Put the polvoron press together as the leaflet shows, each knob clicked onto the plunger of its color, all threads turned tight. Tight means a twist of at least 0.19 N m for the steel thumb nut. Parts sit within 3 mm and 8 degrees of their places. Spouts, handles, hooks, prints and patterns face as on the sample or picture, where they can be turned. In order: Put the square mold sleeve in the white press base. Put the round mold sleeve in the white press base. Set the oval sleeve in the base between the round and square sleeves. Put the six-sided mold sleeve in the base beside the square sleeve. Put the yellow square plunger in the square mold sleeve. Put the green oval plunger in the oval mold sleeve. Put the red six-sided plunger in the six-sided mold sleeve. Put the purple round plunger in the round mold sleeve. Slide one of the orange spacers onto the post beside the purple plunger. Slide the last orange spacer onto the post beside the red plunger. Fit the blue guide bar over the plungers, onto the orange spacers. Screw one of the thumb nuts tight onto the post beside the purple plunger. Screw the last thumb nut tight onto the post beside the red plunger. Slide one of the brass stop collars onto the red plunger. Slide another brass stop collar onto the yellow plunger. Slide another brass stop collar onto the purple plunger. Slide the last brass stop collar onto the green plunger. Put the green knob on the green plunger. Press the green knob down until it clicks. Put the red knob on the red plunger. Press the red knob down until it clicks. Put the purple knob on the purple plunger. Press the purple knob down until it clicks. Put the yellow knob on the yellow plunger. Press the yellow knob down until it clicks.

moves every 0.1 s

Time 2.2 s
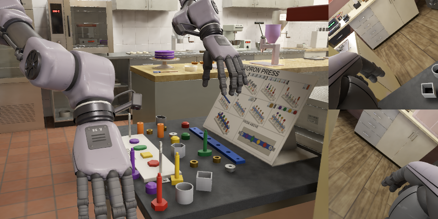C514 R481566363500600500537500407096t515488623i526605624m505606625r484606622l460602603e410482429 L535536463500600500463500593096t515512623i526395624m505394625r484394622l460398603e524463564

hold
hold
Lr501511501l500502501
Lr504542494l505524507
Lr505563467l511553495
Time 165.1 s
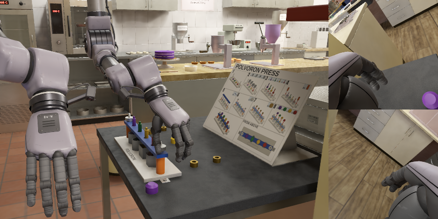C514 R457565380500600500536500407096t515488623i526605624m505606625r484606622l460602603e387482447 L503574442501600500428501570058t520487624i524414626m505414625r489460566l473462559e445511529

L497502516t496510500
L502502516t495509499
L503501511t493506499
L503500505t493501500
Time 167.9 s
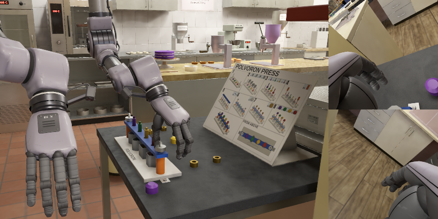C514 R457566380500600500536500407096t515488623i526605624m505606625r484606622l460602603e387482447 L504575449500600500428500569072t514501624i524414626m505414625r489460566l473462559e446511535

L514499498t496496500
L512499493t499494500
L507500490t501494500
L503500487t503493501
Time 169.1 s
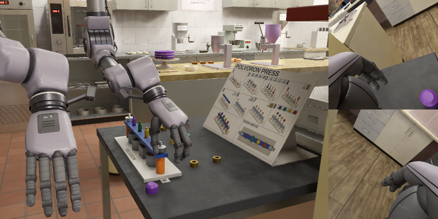C514 R457566380500600500536500407096t515488623i526605624m505606625r484606622l460602603e387482447 L502575443501600500428500570062t520490625i524414626m505414625r489460566l473462559e445511529

Lt496508499
Lt496506499
Lt495505499
Lt494504500
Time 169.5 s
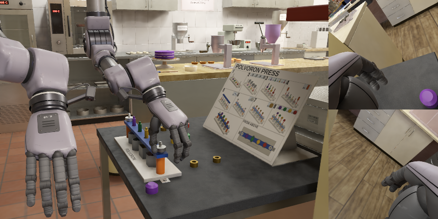C514 R457566380500600500536500407096t515488623i526605624m505606625r484606622l460602603e387482447 L502575443500600500428500569066t519495624i524414626m505414625r489460566l473462559e444511529

L499501504t494503500
L499501507t494502500
L499501509t494501499
L501501509t493500499
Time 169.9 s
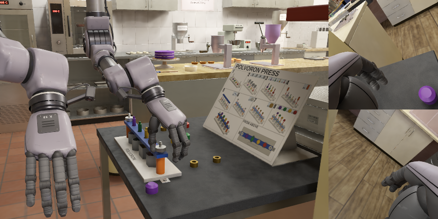C514 R456566380500600500536500407096t515488623i526605624m505606625r484606622l460602603e387482447 L501575445500600500428500569069t517498624i524414626m505414625r489460566l473462559e444511531

L502500508t493498499
L503500507t494496500
L504500506t495495500
L505499505t496494500
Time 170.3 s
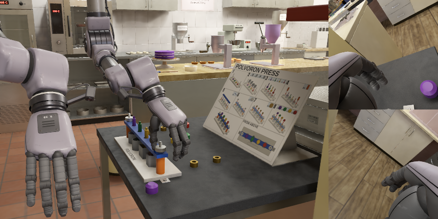C514 R456566380500600500536500407096t515488623i526605624m505606625r484606622l460602603e387482447 L501575448500600500428500569070t513499624i524414626m505414625r489460566l473462559e444511533

L506499504t497493500
L507499503t499492501
L507499502t500492501
L507499501t501491501
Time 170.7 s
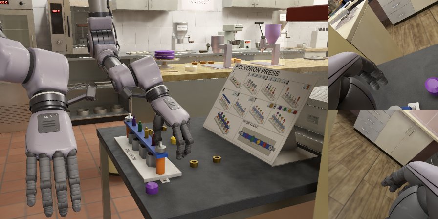C514 R457566380500600500536500407096t515488623i526605624m505606625r484606622l460602603e387482447 L504575450500600500428500569068t511497624i524414626m505414625r489460566l473462559e446511535

L507499500t502491500
L507500498t503491500
L506500497t504492500
L505500496t504492501
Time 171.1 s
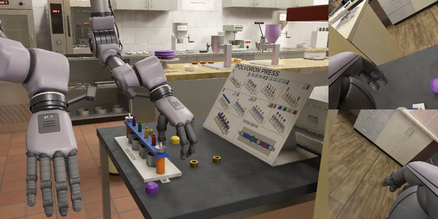C514 R457566380500600500536500407096t515488623i526605624m505606625r484606622l460602603e387482447 L506575450500600501428500570066t511495624i524414626m505414625r489460566l473462559e448511535

L505499495t505492501
L505499494t506491501
L504500493
L502500492t506494500
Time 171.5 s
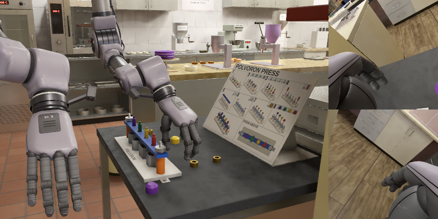C514 R457566380500600500536500407096t515488623i526605624m505606625r484606622l460602603e387482447 L508575448500600501429500570061t513490625i524414626m505414625r489460566l473462559e450511533

L500501492t506496500
L499500492t506499500
L497500493t505501500
L496501493t505503500
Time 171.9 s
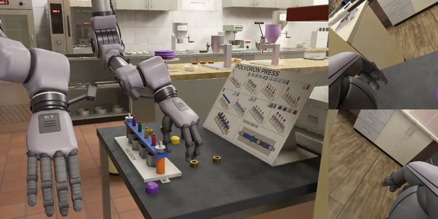C514 R457566380500600500536500407096t515488623i526605624m505606625r484606622l460602603e387482447 L509575445501600500429500570057t515486624i524414626m505414625r489460566l473462559e450511531

L495501493t505505500
L494501494t505507500
L493501496t504508500
L492501497t504509500
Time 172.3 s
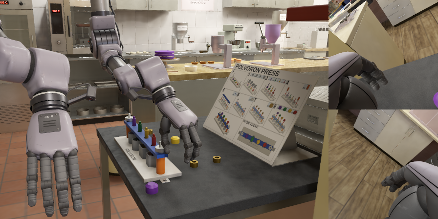C514 R457565380500600500536500407096t515488623i526605624m505606625r484606622l460602603e387482447 L508575443501600500429500570058t516487624i524414626m505414625r489460566l473462559e449511529

L491502497t503511500
L491502499t501512500
L492502501t499511499
L492502503t498511499
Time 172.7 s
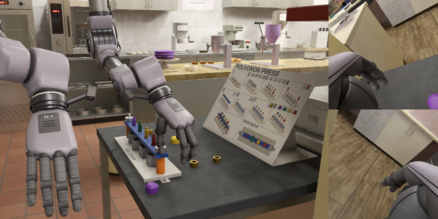C514 R457565380500600500536500407096t515488623i526605624m505606625r484606622l460602603e387482447 L505575441501600500428501570061t519490625i524414626m505414625r489460566l473462559e447511528

L491503504t497512499
L491503506t497513499
L491503507t497514499
L500502501t496516499
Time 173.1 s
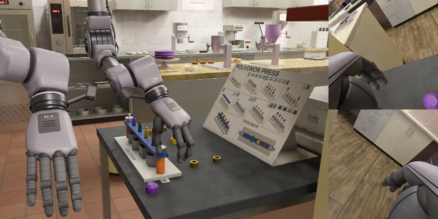C514 R457565379500600500536500407096t515488623i526605624m505606625r484606622l460602603e387482447 L503574442501600499428501570059t518488624i524414626m505414625r489460566l473462559e446511528

Lt496518499
Lt495517498
Lt494514498
hold
Lt493513497
hold
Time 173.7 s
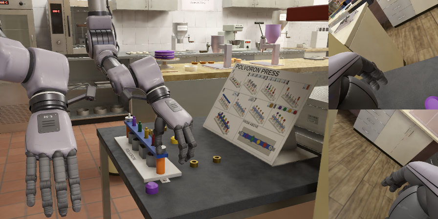C514 R457565379500600500536500407096t515488623i526605624m505606625r484606622l460602603e387482447 L504574441501600499428501569065t518494625i524414626m505414625r489460566l473462559e447511527

L498503503t496506499i500501499m500503500
L497503499t497501500i500504499m500505500
L493502499t498499500i500504500
L485501505t499498500i499506500m500505500
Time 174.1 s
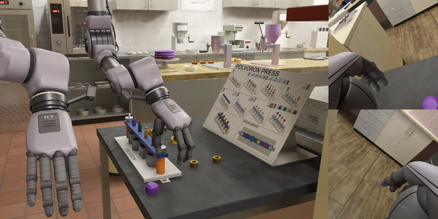C514 R457566380500600500536500407096t515488623i526605624m505606625r484606622l460602603e387482447 L504575440501600500428500569062t515494624i524416625m505417625r489460566l473462559e446511526

L481500513t500496500i499506500m500505500
L483501520t500495500m500505500
L490501523500497500500t500495500i500505500m500505500
L499500524500490500500t500495500i500504500m500505500
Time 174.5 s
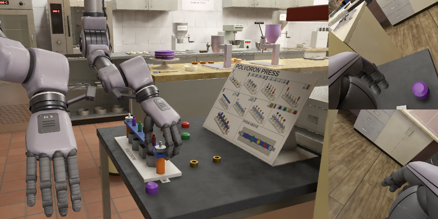C514 R457566380500600500536500407096t515488623i526605624m505606625r484606622l460602603e387482447 L497575446501600500428500569052t515490624i523423625m505423625r489460566l473462559e440511533

L503499520500484500500t500495500i500504500m500505500
L503499512500481500500t500495500i500504500m500504500
L501500503500481500500t500495500i500504500m500504500
L500500499500481500500t500495500i500504500m500504500
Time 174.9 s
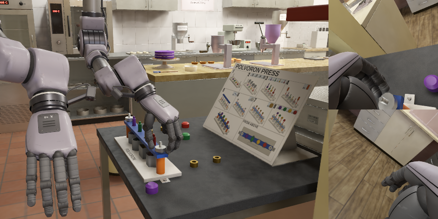C514 R457566380500600500536500407096t515488623i526605624m505606625r484606622l460602603e387482447 L498575453500600500412500548039t515483624i523429625m505430625r489460566l473462559e437511535

L500500499500484500500t500495500i500504500m500504500
L500500500500491500500t500495500i500504500m500504500
Lt500495500i500504500m500504500
Lt500495500i500504500m500504500
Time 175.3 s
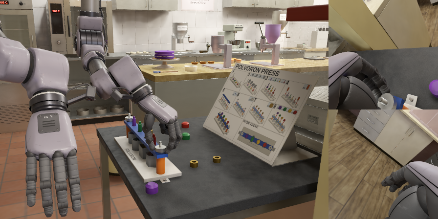C514 R457566380500600500536500407096t515488623i526605624m505606625r484606622l460602603e387482447 L498575453500600500406500534029t515478624i522433625m505434625r489460566l473462559e436511532

Lt500495500i500504500m500504500
Lt500501500i500504500m500504500
Lt500501500i500499500m500505500
Lt501486497i500505499m500505498r500500499
Lt503468489i499513495m500511494r500500497l500500498
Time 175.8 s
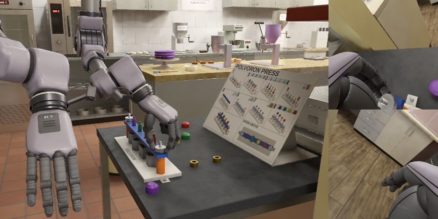C514 R457566380500600500536500407096t515488623i526605624m505606625r484606622l460602603e387482447 L498575453500600500406500534023t515476625i522436625m505439626r489460566l473462559e436511532

Lt504462485i499517494m500514492
Lt504469489i499514495m500513494r500500497l500500497
L500499499500503500500r500500497
L500500499500511500500i499515495l500500498
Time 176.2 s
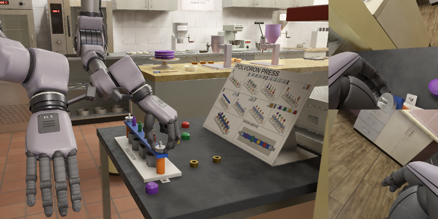C514 R457566380500600500536500407096t515488623i526605624m505606625r484606622l460602603e387482447 L498575453500600500407500536020t514473624i522437625m505439625r489460562l473462556e436511532

L500500499500518500500r500500497l500500498
L500500499500522500500t505467487i499516494m500513493l500500498
L500500499500522500500t504464484i498519492m500515492r500499497l500499498
L499500498500522500500t504460481i498521491m500516491l500499498
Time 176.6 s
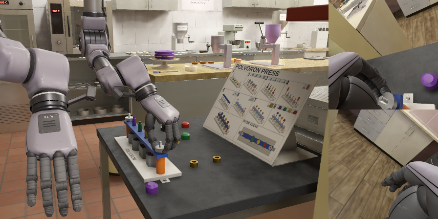C514 R457566380500600500536500407096t515488623i526605624m505606625r484606622l460602603e387482447 L498575453500600501420500560019t517473624i522437625m505440624r488459558l473462554e439511537

L499500498500522500500t503460481i498522491m500516491r500499498l500499498
L499499498499522500500r500499499l500499498
L499499498499522500500r500499499
L499499498500522501500
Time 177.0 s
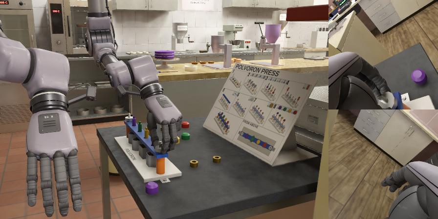C514 R457566380500600500536500407096t515488623i526605624m505606625r484606622l460602603e387482447 L498575453501600500443501582018t517472624i522436625m505440624r488458556l472460551e444510541

L498499498500520501500
L498499498500515500500
L498499498500510500500t500461481m500515492r500499500
L497499498500508501500
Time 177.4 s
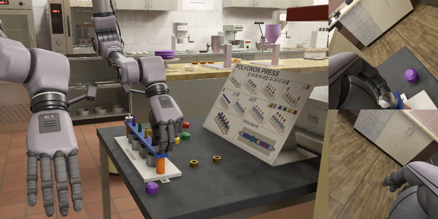C514 R457566380500600500536500407096t515488623i526605624m505606625r484606622l460602603e387482447 L498575453501600500460500592018t518472624i522436625m505441624r488458556l472460551e449510543

L497499498499508501500
L497500498499508501500
L497499498500508501500
L497499498500508501500
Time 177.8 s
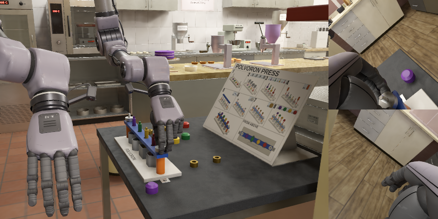C514 R457566380500600500536500407096t515488623i526605624m505606625r484606622l460602603e387482447 L498575453501600500471500596018t518472624i522436625m505441624r488457556l472460551e452509544

L497500498500508500500
L497499498500508500500t499461481i498524490
L497499498500508501500
L497499498500508501500
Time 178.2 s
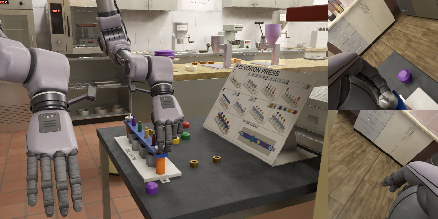C514 R457566380500600500536500407096t515488623i526605624m505606625r484606622l460602603e387482447 L498575453501600500481500598018t517472624i522436625m505442624r488457556l472460551e454509545

L496499498500509501500
L499500499500498500500
hold
hold
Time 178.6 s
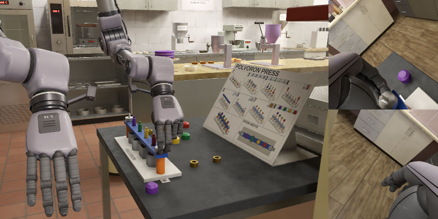C514 R457566380500600500536500407096t515488623i526605624m505606625r484606622l460602603e387482447 L498575453501600500482500598018t516472624i522436625m505441624r488457556l472460551e455509545

hold
Lt500462482m500514493
L499500499500504500500
L499500499500512501500
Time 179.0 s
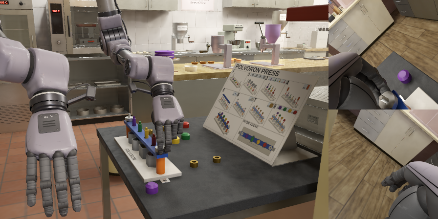C514 R457566380500600500536500407096t515488623i526605624m505606625r484606622l460602603e387482447 L498575453501600500483501599018t515472624i522436625m505441624r488457556l472460551e455509545

L499500499500519501500
L500500499500499500500
hold
hold
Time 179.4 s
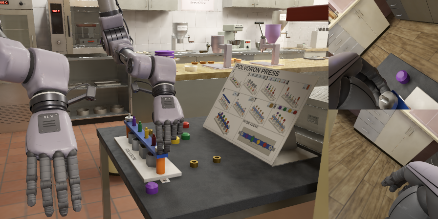C514 R456566380500600500536500407096t515488623i526605624m505606625r484606622l460602603e387482447 L498575453501600499487501599018t513471624i522436625m505441624r488457556l472460551e456509545

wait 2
L500499499t502465485i498522491m500513493
L500498499t501483495i499510497m500506497
Lt500501500i500500501m500501500
Li500499500m500499500
hold
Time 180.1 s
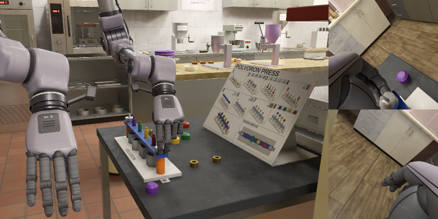C514 R457566380500600500536500407096t515488623i526605624m505606625r484606622l460602603e387482447 L498575453501600499487501599022t514474624i522434626m505440625r488457556l472460551e456509545

Lt499499499i500499499m500499499
L500499500t499500500i500498500m500498500
L500497500t500504500i501494500m500493500r500501501l500501501
L502489502500501500500t501507500i501492500m500487500r500501505l500501504
